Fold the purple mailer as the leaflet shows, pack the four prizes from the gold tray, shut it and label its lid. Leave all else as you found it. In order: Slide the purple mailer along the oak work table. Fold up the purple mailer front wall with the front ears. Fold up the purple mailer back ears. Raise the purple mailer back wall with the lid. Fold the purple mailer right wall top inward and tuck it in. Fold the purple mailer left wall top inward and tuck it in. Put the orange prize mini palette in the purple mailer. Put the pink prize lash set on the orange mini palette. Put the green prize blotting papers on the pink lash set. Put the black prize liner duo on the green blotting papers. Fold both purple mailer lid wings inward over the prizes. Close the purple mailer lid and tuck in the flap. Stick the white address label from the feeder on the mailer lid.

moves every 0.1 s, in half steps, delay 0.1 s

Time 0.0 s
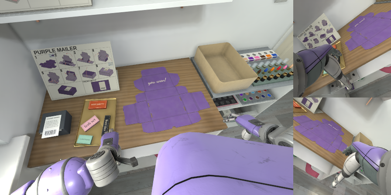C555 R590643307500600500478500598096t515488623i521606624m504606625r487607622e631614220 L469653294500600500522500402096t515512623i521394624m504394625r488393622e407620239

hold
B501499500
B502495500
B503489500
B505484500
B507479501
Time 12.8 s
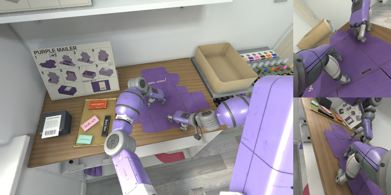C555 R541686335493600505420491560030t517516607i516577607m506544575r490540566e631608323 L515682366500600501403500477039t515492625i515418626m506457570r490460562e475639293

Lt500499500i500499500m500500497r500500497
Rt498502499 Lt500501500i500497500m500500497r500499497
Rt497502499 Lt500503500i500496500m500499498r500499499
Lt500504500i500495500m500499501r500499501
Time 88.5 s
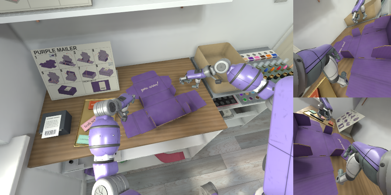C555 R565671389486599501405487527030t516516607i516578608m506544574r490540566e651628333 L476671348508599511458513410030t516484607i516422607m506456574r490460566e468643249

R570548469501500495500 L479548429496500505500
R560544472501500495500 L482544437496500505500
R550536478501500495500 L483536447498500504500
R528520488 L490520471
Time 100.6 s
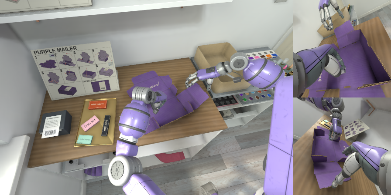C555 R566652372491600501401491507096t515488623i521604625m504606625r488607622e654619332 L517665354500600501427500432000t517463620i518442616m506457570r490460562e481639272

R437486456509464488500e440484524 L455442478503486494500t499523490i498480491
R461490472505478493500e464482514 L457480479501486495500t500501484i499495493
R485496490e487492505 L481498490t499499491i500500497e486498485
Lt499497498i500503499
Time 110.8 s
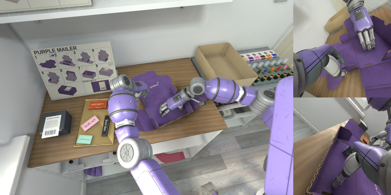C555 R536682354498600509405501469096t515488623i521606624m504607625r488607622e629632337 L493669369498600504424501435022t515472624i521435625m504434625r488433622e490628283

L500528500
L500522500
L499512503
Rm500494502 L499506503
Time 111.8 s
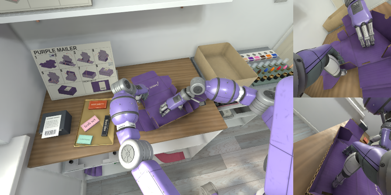C555 R536682354498600508405501469096t515488623i521606624m504607625r488607622e629632337 L493674369498600504424501435015t515468624i521439625m504437625r488438622e491631283

Lt500496500i500505500m500504500r500506500
Li500505500m500504500r500506500
Lt500496500i500506500m500504500r500506500
Lt500496500i500506500m500504500r500506500
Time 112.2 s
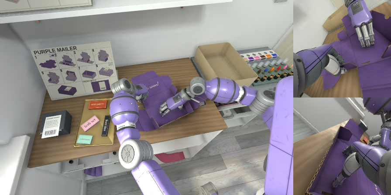C555 R536682354498600509405501469096t515488623i521606624m504607625r488607622e629632337 L493674369498600504424501435006t515464624i521445626m504442625r488445622e491631283

Lt500496500m500504500
Rm500493501 Lt500501500m500504500r500502499
L498496492503502501500m500505500
L496492481504504502500t501492497i500505498m500501499r500503499
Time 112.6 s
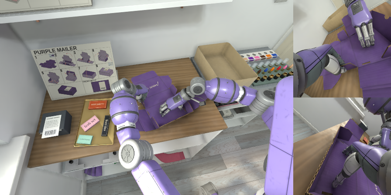C555 R536682354498600508405501469096t515488623i521606624m504607625r488607622e629632337 L493673368498600505423502436003t514465625i521449626m504446626r487447622e489631282

L502488476507508505500t503479493i499511496m500503498r500503499
L512486472510510506500t504468487i498516493m500505496r501504498e459520457
Rm500494503 L519488468514510508500t505468486i498518492m500507496r502507497
L522490466514510508500i497520490m501509496
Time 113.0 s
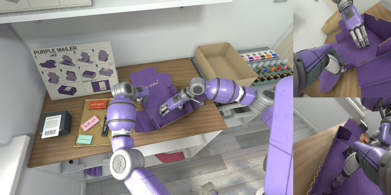C555 R536682353498600508405501468096t515488623i521606624m506607624r488607622e629632337 L495671363493599514419502441000t515461624i523450626m504446625r487448622e481636273

Rm498493503 L527496466510510506500t504470486i495521490m501509496r501505498
L528500468507510505500i497522489
L526506469502510503500r500503499
Rm496495502 L527512471498510501500
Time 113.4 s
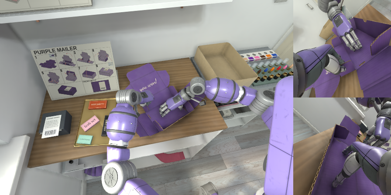C555 R536682353498600508405501468096t515488623i521606624m507604626r488607622e629632337 L499670356489597521415502447000t515461624i521449626m504449624r488450621e476640266

Rm496496502 L525518476495510499500m500505497r500502500
Rm495497502 L522524478492508498500
Rm496498501 L518530480490504494500
Rm497499501 L516536484487502494500t505469485i499521490m501505497r501503498
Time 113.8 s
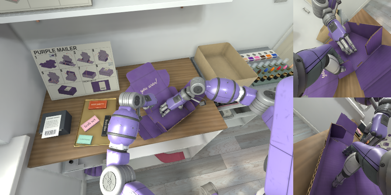C555 R536682353498600508405501468096t515487623i521606624m503603626r488607622e629632337 L503670352490598520413502450000t513461624i520448626m504449623r488451621e476641264

L511540487
Rm499500501 L508544491
Rm500500501 L505548493
L501550495
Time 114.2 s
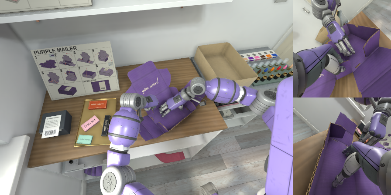C555 R536682353498600509405501468096t515487623i521606624m502604625r488607622e629632337 L504672351492598518413502450000t513460624i520447626m505449623r488452620e476642263

Rm501501501
hold
Rm502501501
hold
Rm502501501
Rm502502501 L499540498495492499500
L498534501495480499500
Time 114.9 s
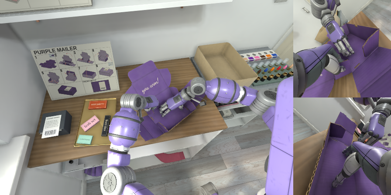C555 R537682354498600509405501469096t515487623i521606624m503605625r488607622e629632337 L505672351492598518414502449000t513460624i520447626m505449623r488452620e476643263

L498530501496474498500
L498526501496474498500
Rm501502501 L498522501496474498500
R500514500 L497518502495476496500m500507497r501504498e495502491
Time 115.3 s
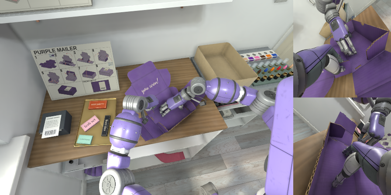C555 R537682354498600509405501469096t515487623i521606624m504605625r488607622e629632337 L504672352489598516425502434000t512459623i520448626m505447624r488448622e475643261

R500506500499500494500m501503501 L490512503
R499498498501500497500e498488504 L484508505494498497500
R495492496 L480506509491506496500
R490486494501500497500 L475504512491512496500
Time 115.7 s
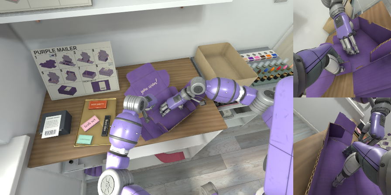C555 R536682354498600509405501469096t515487623i521606624m505608626r488607622e629630337 L502672353491599512430502429000t512460623i520449626m504447625r488445623e475642263

R486486492499502498500m499499499 L470504515494516497500
R484492493 L467502519496520498500
R483498491501502497500 L471502522499520498500
R483498491501504497500 L475502521501518502500t505473487i499518492
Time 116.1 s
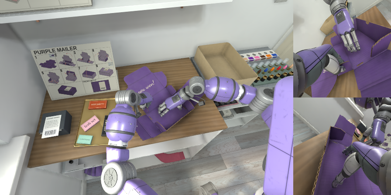C555 R533679352499600509405502470096t515488623i521606624m504607626r488607622e626629338 L496672356495600508421501439000t513460624i521448626m504447625r488447622e478638269

R483498491 L478502518501516502500t504478491i499515494m500505497r500504498
R485498490499502498500 L481502516501516502500
R489500493 L485502514501512502500
R493500495499502498500 L492502509501508502500
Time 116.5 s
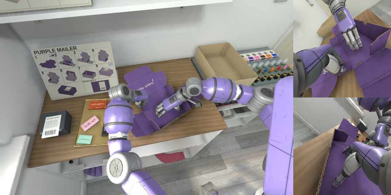C555 R530679350501600509404504472096t515488623i521606624m504607625r488607622e623629338 L492672359496600509414501449000t513461624i521448626m504448624r488448622e483634275

R496500498 L496502505
R497500499 Lt503477491r500502499
hold
Lt502477490
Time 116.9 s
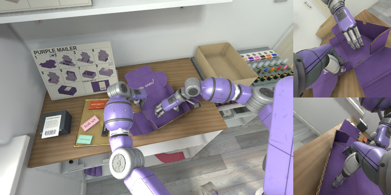C555 R529679349502600508404504473096t515488623i521606624m504607625r488607622e622628338 L491672360496600509413501451000t513461624i521448626m504448624r487448622e483634276

hold
Lt503474489i498517493m501506498r501503499
Lt503472487i498519492m501507497
Lt503469485i497520491
R502500499 L500502500t503468484
hold
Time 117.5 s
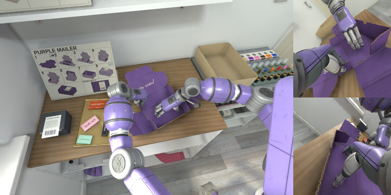C555 R529679349502600508404504473096t515488623i521606624m504607625r488607622e623629338 L491672360496600509413501451000t513461624i522449626m505448624r488448622e483634276

hold
hold
L498502501500506504500
R497502499 L497502502501510506500
L498502504506512506500
